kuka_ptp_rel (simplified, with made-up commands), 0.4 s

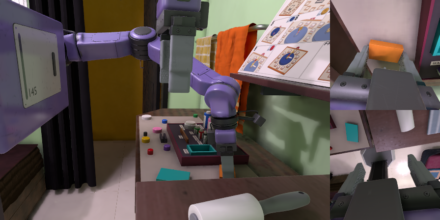R joints 151 46 54 119 -18 -101 89, 390 -167 297, 0 0 -100, 0 -100 0, 94. L joints 100 5 58 70 86 68 20, 584 -12 40, 16 -6 -98, 37 93 1, 67. Torso joints 681. Base. Camera 331 -499 333, 14 96 -25, 99 -14 4

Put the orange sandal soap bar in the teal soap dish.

R: PTP_REL {A1 0.05, A2 0.00, A3 0.02, A4 0.06, A5 0.02, A6 0.00, A7 0.06}
L: PTP_REL {A1 3.69, A2 2.99, A3 1.19, A4 5.18, A5 0.50, A6 1.13, A7 -2.29}
L: GRIP(60.6)
